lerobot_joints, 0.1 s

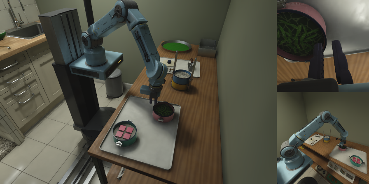R joints 22 53 -10 85 0 50 38, 585 -277 90, 1 0 -100, -100 -3 -1, 14. Torso joints 589. Camera 725 -915 659, -27 74 -61, 94 34 0
{"j1.pos": 21.6, "j2.pos": 53.2, "j3.pos": -10.4, "j4.pos": 85.1, "j5.pos": -0.4, "j6.pos": 49.5, "j7.pos": 38.3, "grip.pos": 19, "t1.pos": 589.2}

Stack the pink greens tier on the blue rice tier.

{"j1.pos": 21.6, "j2.pos": 53.9, "j3.pos": -10.3, "j4.pos": 85.0, "j5.pos": -0.1, "j6.pos": 48.8, "j7.pos": 38.3, "grip.pos": 19, "t1.pos": 589.2}
